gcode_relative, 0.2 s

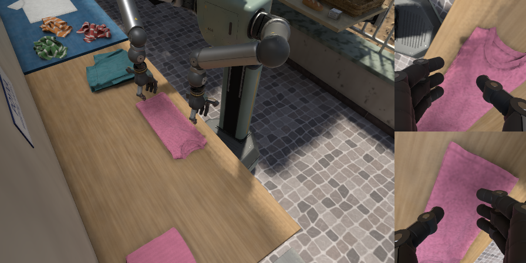R 494 -158 969, -6 0 -100, -97 -25 5, 44, tips 0 -31 145, 23 30 146, 0 30 147, -23 30 147. L 445 134 969, -2 -1 -100, 97 25 -2, 43, tips 0 31 145, 23 -30 147, 0 -30 147, -23 -30 147. Base. Camera 1088 705 1898, -47 -43 -77, -66 75 -1

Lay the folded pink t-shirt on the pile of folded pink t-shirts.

T1 G91 G1 X16.7 Y9.9 Z-3.8 A0.5 B-0.1 C6.1 S44.2
T2 G91 G1 X-1.3 Y-16.4 Z-3.8 A-0.3 B-0.8 C6.2 S43.7
